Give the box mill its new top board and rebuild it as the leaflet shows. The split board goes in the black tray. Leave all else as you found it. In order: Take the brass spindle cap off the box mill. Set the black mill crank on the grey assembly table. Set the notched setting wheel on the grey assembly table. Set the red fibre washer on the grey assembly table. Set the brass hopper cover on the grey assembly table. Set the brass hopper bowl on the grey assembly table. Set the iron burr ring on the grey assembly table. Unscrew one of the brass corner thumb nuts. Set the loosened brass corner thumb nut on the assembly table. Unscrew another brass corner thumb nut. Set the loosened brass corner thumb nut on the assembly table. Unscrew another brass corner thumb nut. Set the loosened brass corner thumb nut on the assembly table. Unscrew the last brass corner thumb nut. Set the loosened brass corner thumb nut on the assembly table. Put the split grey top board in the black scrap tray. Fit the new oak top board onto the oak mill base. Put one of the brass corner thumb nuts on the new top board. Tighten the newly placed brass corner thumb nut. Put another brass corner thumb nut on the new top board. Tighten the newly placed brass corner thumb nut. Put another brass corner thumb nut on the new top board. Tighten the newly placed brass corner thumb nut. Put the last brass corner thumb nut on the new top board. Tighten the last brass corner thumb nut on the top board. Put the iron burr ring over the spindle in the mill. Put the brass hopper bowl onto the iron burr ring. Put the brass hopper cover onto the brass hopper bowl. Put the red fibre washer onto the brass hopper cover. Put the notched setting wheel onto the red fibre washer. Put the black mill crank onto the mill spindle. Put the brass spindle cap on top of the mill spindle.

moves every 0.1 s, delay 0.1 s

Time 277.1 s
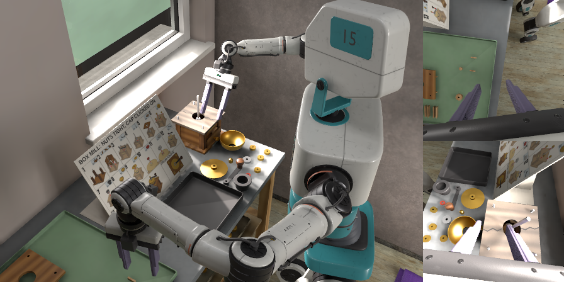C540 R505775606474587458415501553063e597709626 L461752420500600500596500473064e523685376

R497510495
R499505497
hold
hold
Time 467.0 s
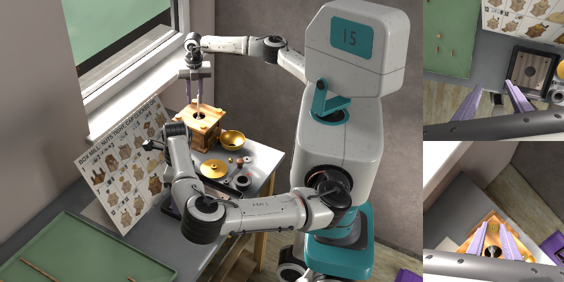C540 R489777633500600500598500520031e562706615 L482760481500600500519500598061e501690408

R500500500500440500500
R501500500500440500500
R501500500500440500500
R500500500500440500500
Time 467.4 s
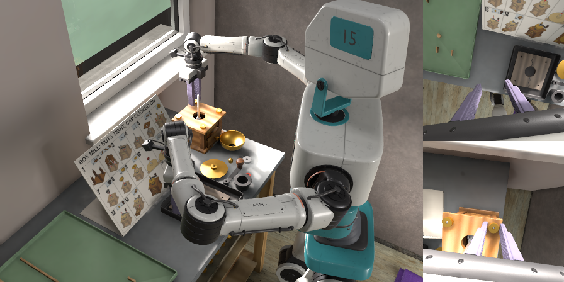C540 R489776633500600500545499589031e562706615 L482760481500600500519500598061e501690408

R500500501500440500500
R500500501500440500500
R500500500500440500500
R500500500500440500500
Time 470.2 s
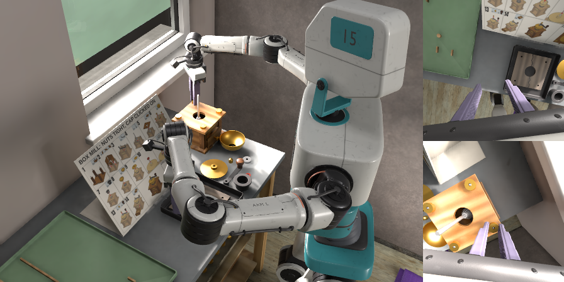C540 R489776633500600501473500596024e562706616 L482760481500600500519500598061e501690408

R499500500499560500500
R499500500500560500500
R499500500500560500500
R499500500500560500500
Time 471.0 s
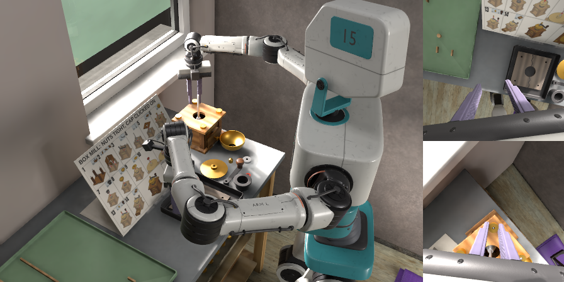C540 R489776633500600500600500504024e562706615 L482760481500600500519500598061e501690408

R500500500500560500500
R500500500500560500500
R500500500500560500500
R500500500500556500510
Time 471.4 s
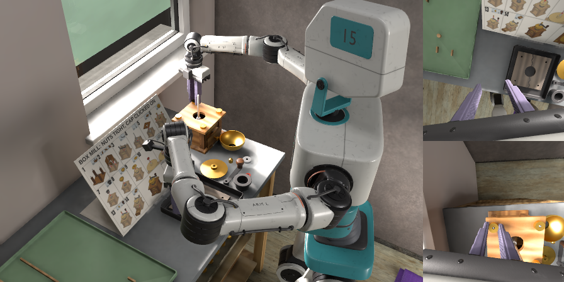C540 R489776633500600500566500425024e562706615 L482760481500600500519500598061e501690408

R500500500500535500507
R500500500500513500500
hold
hold
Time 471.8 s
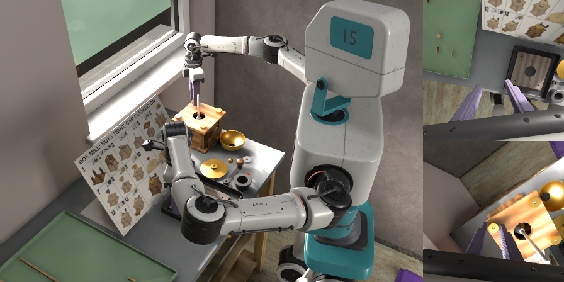C540 R489776633500600500528500404032e562706616 L482760481500600500519500598061e501690408

hold
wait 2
R500500500500475500500
R500500500500450500500
R500500500500440500500
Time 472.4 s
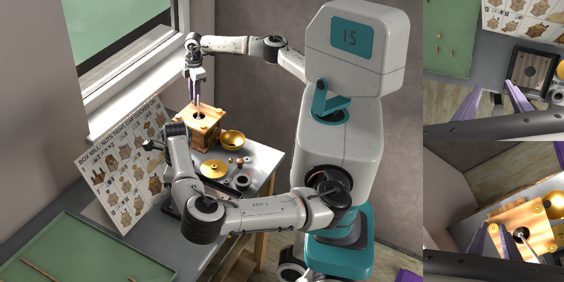C540 R489776633500600500551500414031e562706616 L482760481500600500519500598061e501690408

R500500500500440500500
R500500500500440500500
R500500500500440500500e501497501
R500500500500440501500
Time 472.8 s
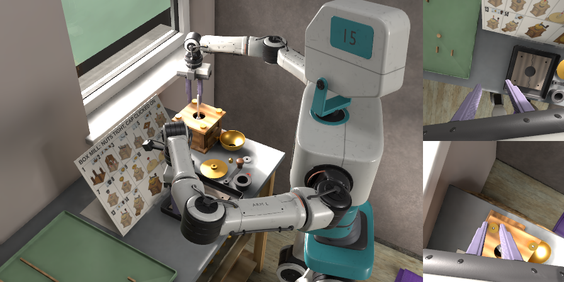C540 R489776633501600500599499487031e562707615 L482760481500600500519500598061e501690408

R500500500500440501500
R500501500500440500500
R500500500501440500500
R500500500500440500500
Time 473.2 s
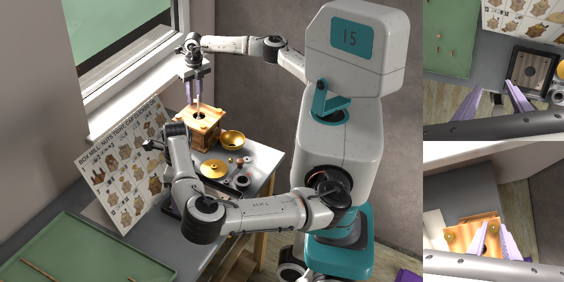C540 R489777633500600500572500569031e562706615 L482760481500600500519500598061e501690408

R500500500500440500500
R500500500500440500500
R500500500500440500500
R500500500500440500500
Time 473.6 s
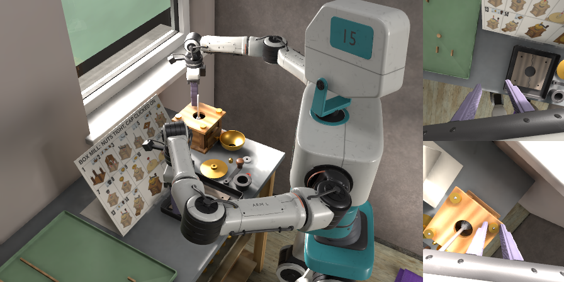C540 R489777633500600500491500600031e562707615 L482760481500600500519500598061e501690408

R499500500500440501500
R500500500500440500500
R500500500500440500500
R500500500500440500500e500497500 Le500501500
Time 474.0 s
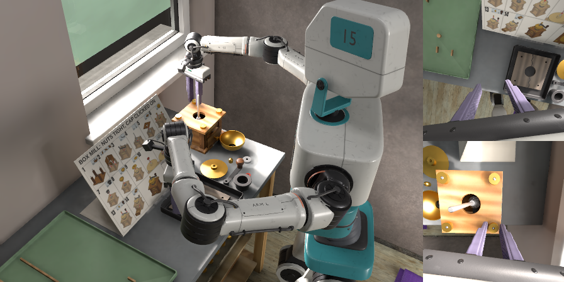C540 R489776633500600500416500555031e562707616 L482760481500600500519500598061e501690408

R500500500500440500500
R500500500500440500500
R500500500500440500500
R500500500500440500500
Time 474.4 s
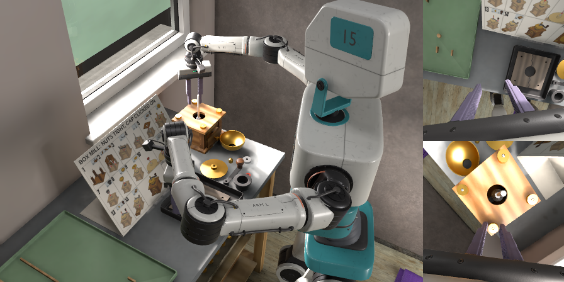C540 R489777633500600500405500468031e562706616 L482760481500600500519500598061e501690408

R500500500500444500469
R500500500500465500500
hold
R500500500500498500500
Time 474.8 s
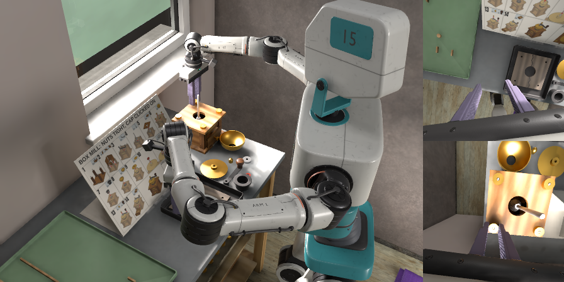C540 R489777633500600500443500418024e562707615 L482760481500600500519500598061e501690408

hold
hold
R500500500500525500500
R500500500500550500500
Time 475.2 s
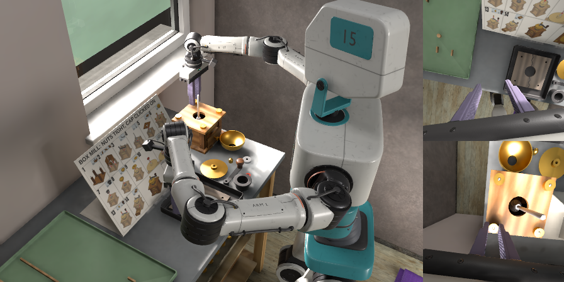C540 R489777633500600500440500420023e562707615 L482760481500600500519500598061e501690408

R500500500500560500500
R500500500500560500500
R500500500500560500500e499496500 Le500500500
R500500500500560500500
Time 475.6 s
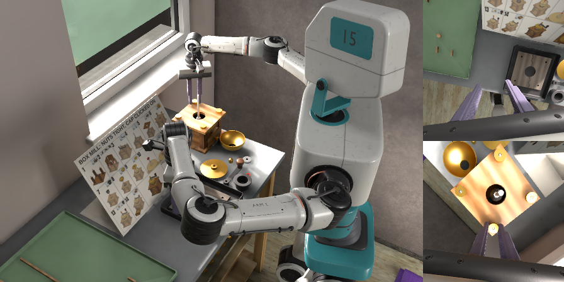C540 R489777633500600500400500495023e562707616 L482760481500600500519500598061e501690408

R500500500500560500500
R500500500500560500500
R500500500500560500500
R500500500499560500500
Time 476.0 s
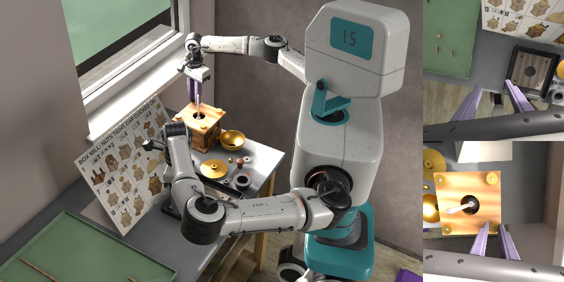C540 R489777633500600500434499575023e563706616 L482760481500600500519500598061e501690408

R500500500499560500500
R500500500499560500500
R500500500500560500500
R500500500500560500500
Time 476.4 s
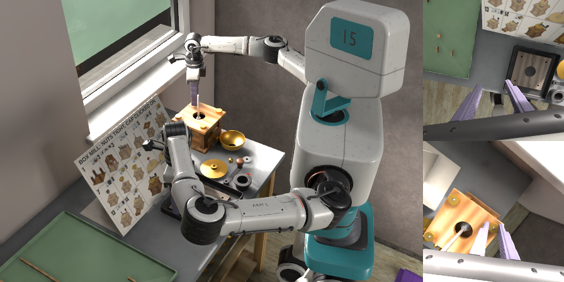C540 R489777633500600500517500598023e562706616 L482760481500600500519500598061e501690408

R500500500499560500500
R500500500499560500500
R500500500500561500500e499497500
R500500500500561500500
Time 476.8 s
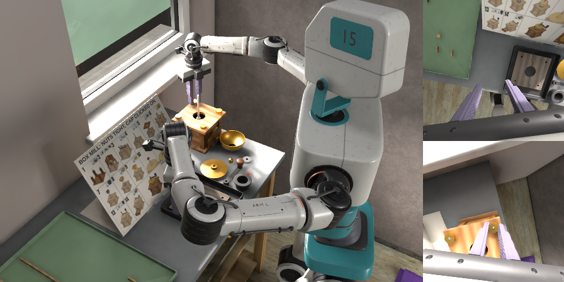C540 R489777633500600500588500548023e562707615 L482760481500600500519500598061e501690408

R500500500500560500500
R500500500500560500500
R500500500500560500500
R500500500500560500500
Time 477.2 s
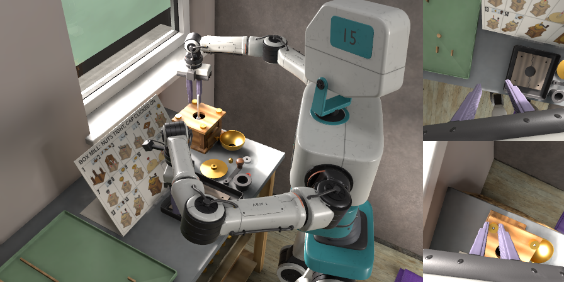C540 R489777633500600500592500460023e562706615 L482760481500600500519500598061e501690408

R500500500500560500500
R500500500500556500510
R500500500500535500508
R500500500500513500500
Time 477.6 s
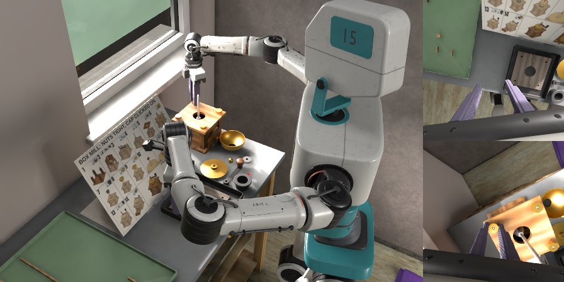C540 R489777633500600500533500406023e562706615 L482760481500600500519500598061e501690408

hold
hold
hold
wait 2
R500500500500475500500
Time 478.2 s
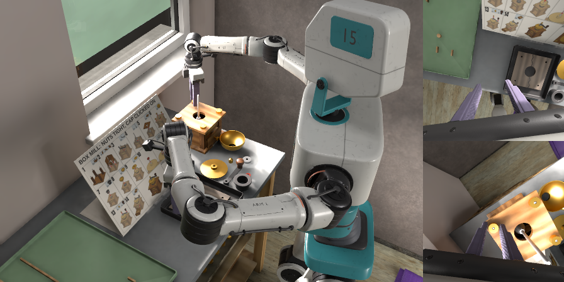C540 R489777633500600500528500404031e562706615 L482760481500600500519500598061e501690408

R500500500500450500500e499497501
R500500500500441500500
R500499500500440500500
R500500500500440500500
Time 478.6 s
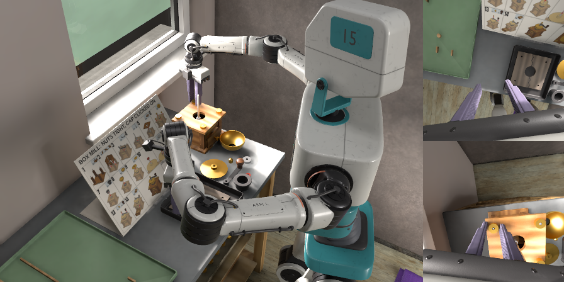C540 R489777633500600500577500436031e562706615 L482760481500600500519500598061e501690408

R500501500500440500500
R500500500500440500500
R500500500500440500500
R500500500500440500500
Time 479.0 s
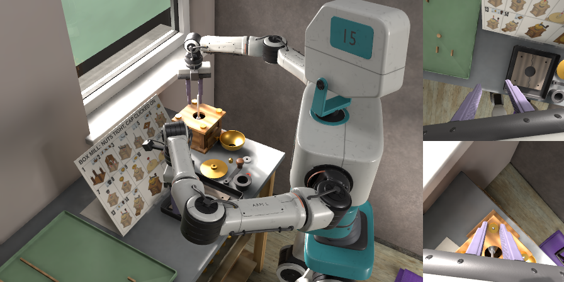C540 R489777633500600500598500520031e562706615 L482760481500600500519500598061e501690408

R500500500500440500500
R500500500500440500500
R500500500500440501500
R500499500500440501500
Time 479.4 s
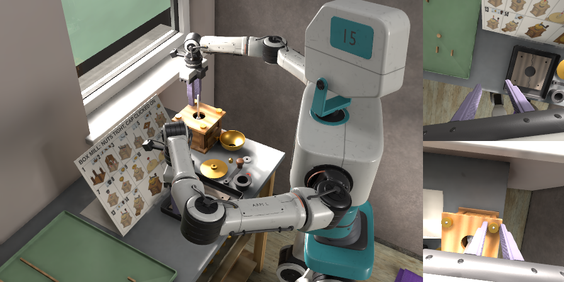C540 R489777633501600500545499589031e562707615 L482760481500600500519500598061e501690408

R500499500500440500500
R500500500500440499500
R500501500500440500500e499497499 Le500501500
R500500500500440500500
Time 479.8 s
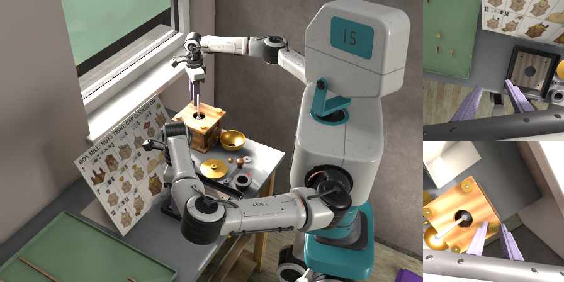C540 R489777633500600500459500591031e562707615 L482760481500600500519500598061e501690408

R500499500500440500500
R499500500500440500500
R500501500500440500500
R500500500500440500500
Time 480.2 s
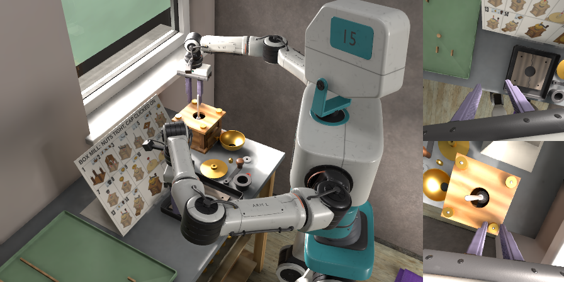C540 R489777633500600500403500524031e562706615 L482760481500600500519500598061e501690408

R500499500500444500469
R500500500500465500500
hold
R500500500500498500500
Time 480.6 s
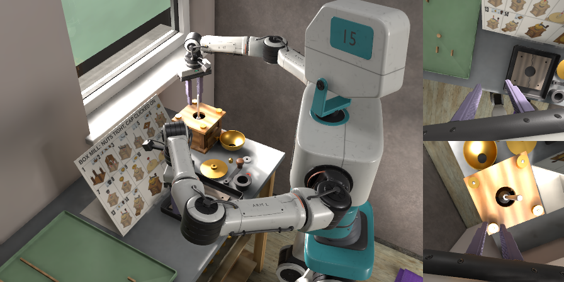C540 R489777633500600500412500452031e562707615 L482760481500600500519500598061e501690408

hold
hold
R500500500500504500500
R500500500500525500500
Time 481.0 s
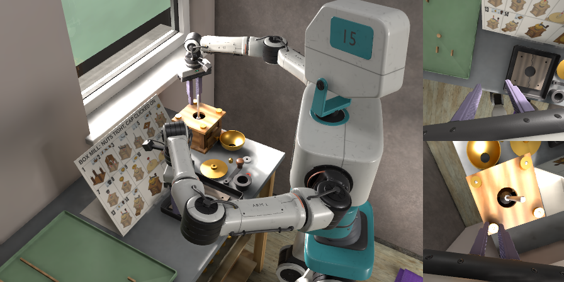C540 R489777633500600500413500450023e562707615 L482760481500600500519500598061e501690408

R500501500500548500500
R500501500500558500500
R500502500500560500500
R500502500500560500500e500497500 Le500500500
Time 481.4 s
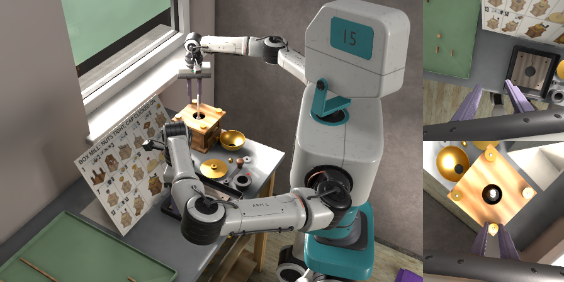C540 R489777633500600500400500496023e562707616 L482760481500600500519500598061e501690408

R500503500500560500500
R500503500500560500500
R500504500500560500500
R500504500500560500500
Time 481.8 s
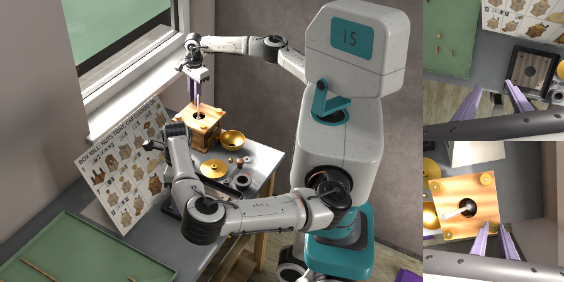C540 R489777633500600500443500582023e562706615 L482760481500600500519500598061e501690408

R500505500499560500500
R500505500499560500500
R500506500500560500500
R500506500500560500500
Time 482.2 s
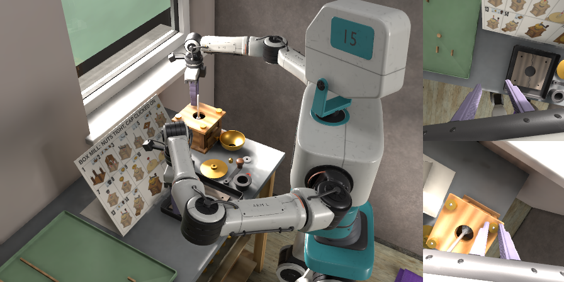C540 R489777633500600500529500596023e562707615 L482760481500600500519500598061e501690408

R500506500499560500500
R500506500499560499500
R500506500499560499500e499499499
R500506500500560500500
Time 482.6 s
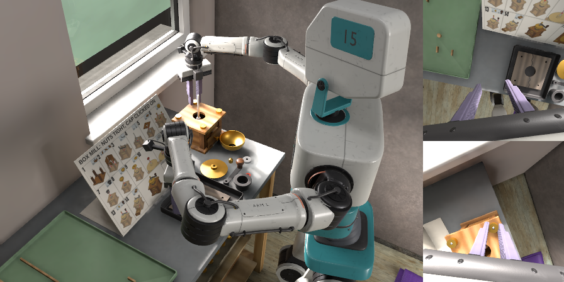C540 R489777633500600500593500537023e562707615 L482760481500600500519500598061e501690408

R500506500500560500500
R500506500499560500500
R500507500499560500500
R500507500499561499500
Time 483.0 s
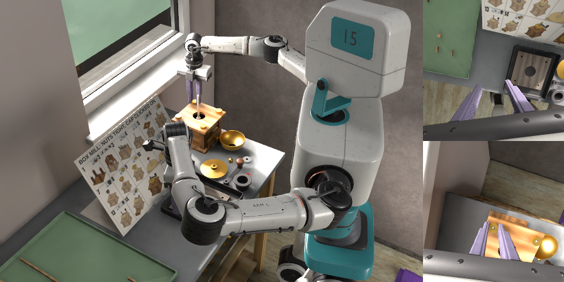C540 R489777633499600500587500452023e562706616 L482760481500600500519500598061e501690408

R500507500500558499500
R501506500500537499500
hold
hold
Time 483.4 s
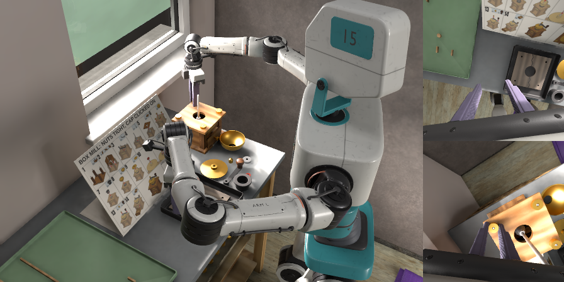C540 R489778632500600501535501406024e562707615 L482760481500600500519500598061e501690408

hold
R501503500
R501501500
R500501497
R498501493
R496501489
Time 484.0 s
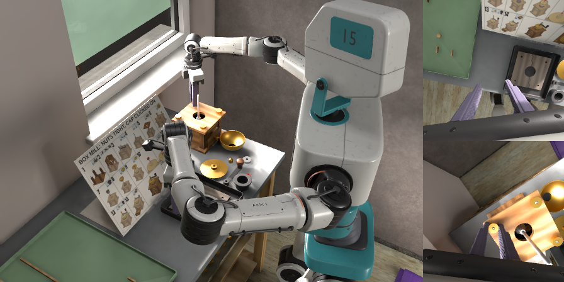C540 R489778632500600500529500404024e562707615 L482760481500600500519500598061e501690408

R494501488
R494501488
R494501488
R494501488
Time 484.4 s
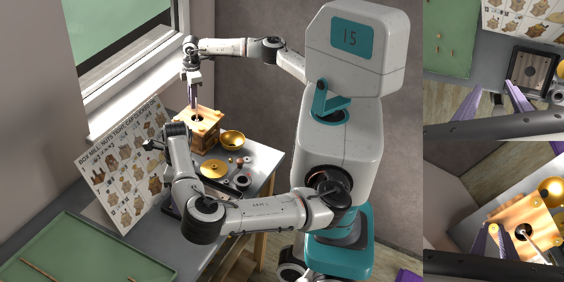C540 R487778629500600500529500404024e561707615 L482760481500600500519500598061e501690408

R494501489
R496501492
hold
hold
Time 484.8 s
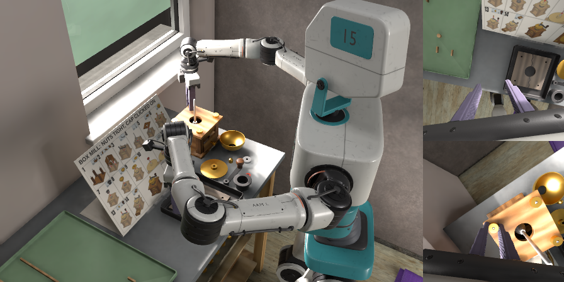C540 R485778625500600500529500404024e559707614 L482760481500600500519500598061e501690408

R499501498499500500514
hold
hold
hold
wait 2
